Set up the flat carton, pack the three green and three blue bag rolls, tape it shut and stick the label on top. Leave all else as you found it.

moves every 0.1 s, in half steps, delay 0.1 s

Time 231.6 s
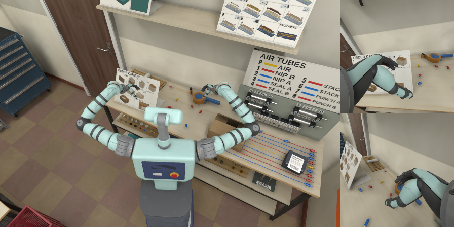C550 R544751499442582502504500600048t513509605i518569605m504570605e611751421 L428751503558582498496500400073t513503604i518418605m503418605e357745432

B501502511
hold
hold
hold
hold
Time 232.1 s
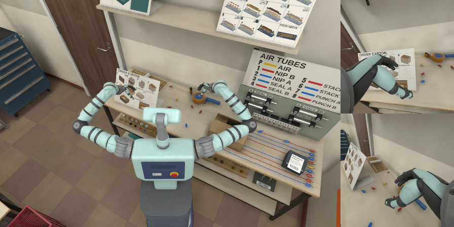C550 R540751501442582501501500600048t513509605i518569605m504570605e608751427 L424751502557582499499500400073t513503604i518418605m503418605e353745427

hold
hold
hold
R523526535501508486500
R548554575501516474500
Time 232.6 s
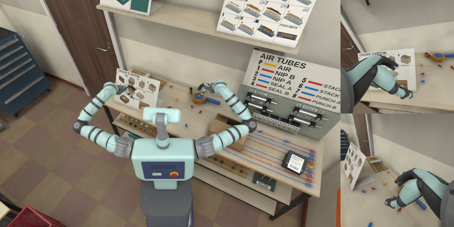C550 R541752502444583501502500600048t513509605i518569605m504570605e608751427 L424751502558582499499500400073t513503604i518418605m503418605e353745427

R553564591502518470500
R553566591503518468500
R553564589505520466500
R552564586505520466500
R552564586505520466500
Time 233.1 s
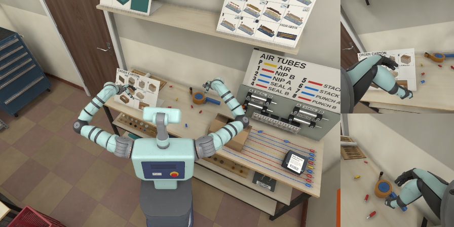C550 R555769525467594509516497599048t513509605i518569605m504570605e601757438 L424751502557582499499500400073t513503604i518418605m503418605e353745427

R553566589505520466500
R553566589505520466500
R553566589505520466500
R553566589505518466500
R548562583504518468500
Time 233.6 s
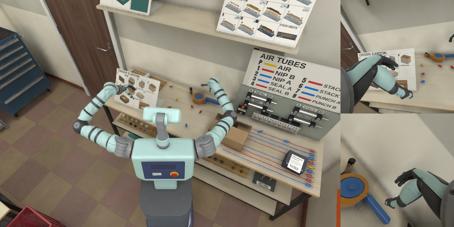C550 R573790553502599513532487594048t513509605i518569605m504569605e587763452 L424751502557582499499500400073t513503604i518418605m503418605e353745427

R529536549504512478500
hold
R503496496
hold
hold
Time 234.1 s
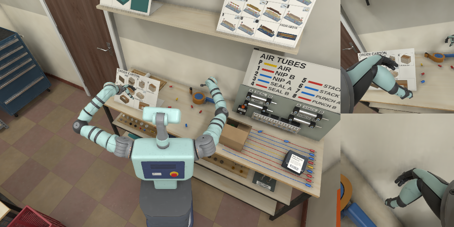C550 R578797562515598514536481591048t513509605i518569605m504569605e575764460 L424751502557582499499500400073t513503604i518418605m503418605e353745427

hold
R498500500
R498498500
R500496498
hold
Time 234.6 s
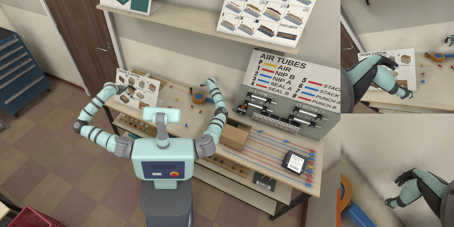C550 R578797562515598514536481591048t513509605i518569605m504569605e574764460 L424751502558582499499500400073t513503604i518418605m503418605e353745427

hold
hold
R495534474489500502500t500502500i500498500m500499500
R492572451479500504500t501511499i500493500m500497500
R491582443476500505500t500504500i500497500m500499500
R490580447476500505500t501512498i500492499m500495499
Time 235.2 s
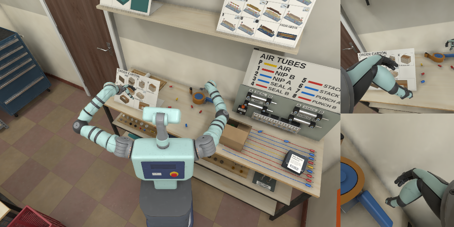C550 R577808555514599504537491593041t513514604i518566605m504568605e576768459 L424751502558582499499500400073t513503604i518418605m503418605e353745427

R495570466485500503500t499496500i500503500m499500500
R499556487
R499544496m500502501
R498538498
R500528498
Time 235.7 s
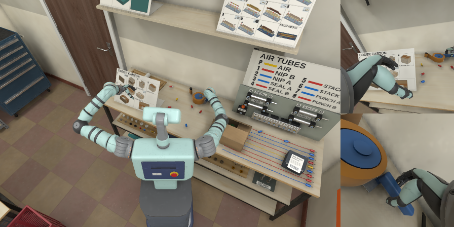C550 R575825550512599496537500593043t513512604i518567605m503568605e576776456 L424751502557582499499500400073t513503604i518418605m503418605e353745427

R501518496t500499500
R499510496
hold
hold
hold
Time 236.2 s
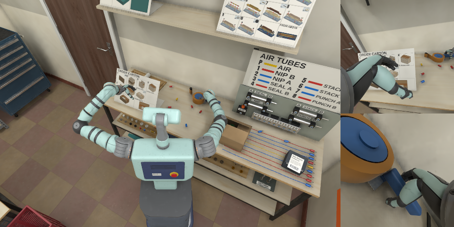C550 R575830549512599496537500593044t512511604i518568605m504568605e574778456 L424751502558582499499500400073t513503604i518418605m503418605e353745427

Rt507506501i500494500m500494500
Rt518517500i501489501m500487501
Rt517528495i500479495m500480493
Rt513532488i500479494m500480492
Rt514495497i500491497m500492496
Rt511504498i499495501m500492501
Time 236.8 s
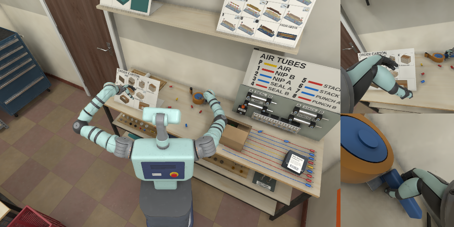C550 R575830549512599496537500593010t529529603i518552603m503552602e574778456 L424751502558582499499500400073t513503604i518418605m503418605e353745427

Rt506517492i498483491m501484487
Rt497534481i498482489m501487493
Rt491536477m501488490
Rt486533475m500489487
Rt486529472m500487485
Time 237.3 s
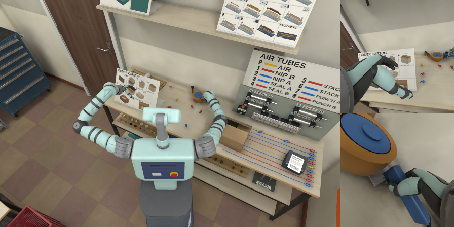C550 R575830549512599496536500593000t540539598i518541599m504535594e574778456 L424751502558582499499500400073t513503604i518418605m503418605e353745427

Rt488525469m500490486
Rt493521479i499488493m500500494
Rt499517485i498485488m500497490
R502496498500500500500i498485488m500494486
Rt499516486m500494484
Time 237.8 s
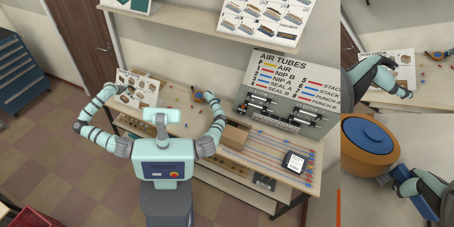C550 R575830550511599496537500593000t527554588i517541596m505527579e574778456 L424751502558582499499500400073t513503604i518418605m503418605e353745427

Rt498516485i499488491m499495484
Rm499495484
Rt499516485i499489491m499496484
Ri499489491m499496484
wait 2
R502474498 L538502504502502500500t500505500i500495500m501495500
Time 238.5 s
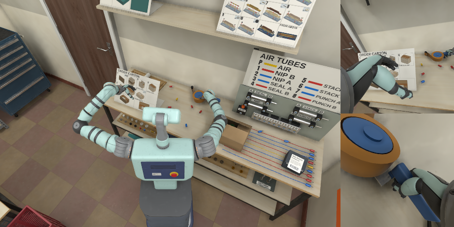C550 R575830550511599496537499593000t528556587i517537592m504525571e575778456 L424751502558582499499500400073t513503604i518418605m503418605e353745427

R500446498 L575508511502504502500t500507499i500493499m501492500
R500412498t504516484i499489491e513460507 L587508512502504502500
R501382496500494500500t503516483i499488489 L586506510504504501500
R499372487500472500500t502516483m499496487 L582506509504504501500
R498376481499450496500t500516484i499488489 L580508508504504501500
